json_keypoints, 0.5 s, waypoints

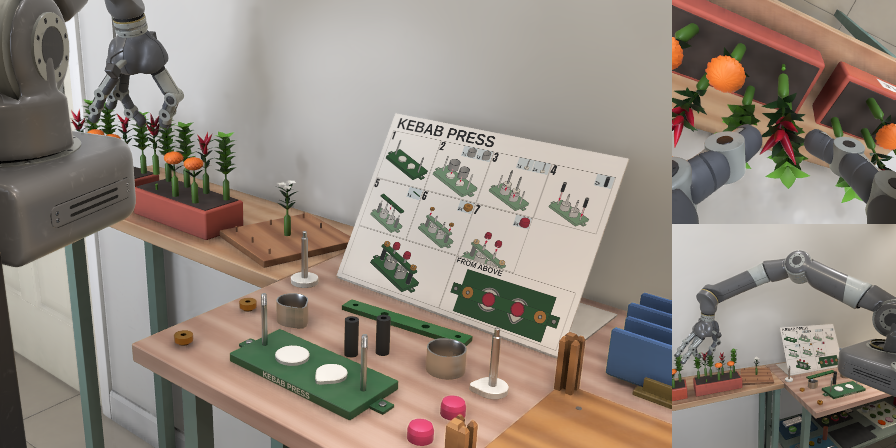R 752 362 211, 25 2 -97, -9 100 0, 33, tips 0 -30 176, 30 113 166, 0 26 178, -30 113 166. Camera -544 -671 583, 85 41 -34, 44 -90 1
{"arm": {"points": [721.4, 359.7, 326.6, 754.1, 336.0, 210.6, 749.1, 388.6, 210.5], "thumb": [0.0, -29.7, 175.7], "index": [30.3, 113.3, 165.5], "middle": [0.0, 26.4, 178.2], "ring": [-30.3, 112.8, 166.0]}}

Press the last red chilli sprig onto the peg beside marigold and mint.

{"arm": {"points": [721.5, 358.9, 315.8, 753.9, 342.8, 199.8, 750.4, 380.8, 199.8], "thumb": [0.0, -27.7, 175.2], "index": [30.3, 113.4, 165.5], "middle": [0.0, 22.5, 177.1], "ring": [-30.3, 112.7, 166.1]}}
